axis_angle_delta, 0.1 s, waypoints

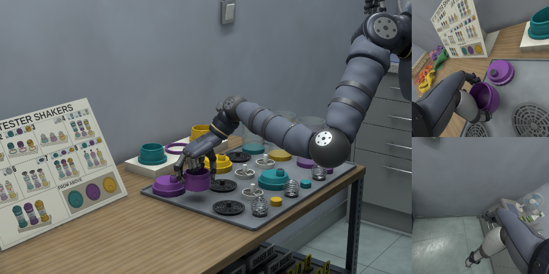R 588 -30 449, 0 0 -100, 100 0 0, 96, tips 15 -12 123, 21 106 124, 4 106 125, -13 107 122, -28 104 102. L 196 665 71, 0 0 -100, -3 -100 0, 67, tips 15 -6 124, 24 -88 125, 6 -88 125, -9 -40 59, -21 -40 53. Base. Camera -1439 1007 738, 93 -21 -31, -22 -98 0

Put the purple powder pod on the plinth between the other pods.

right position: 0.0 -0.1 0.0
left position: 9.5 -0.3 4.4; rotation: 0.01 0.00 -1.00 15.7; gripper: 5.3; thumb: 0.2 -3.0 -0.4; index: -0.1 1.5 -0.1; middle: 0.0 1.5 -0.3; ring: -0.1 -0.1 -0.2; little: 0.0 -0.1 -0.1
base: 0.0 0.0 0.0
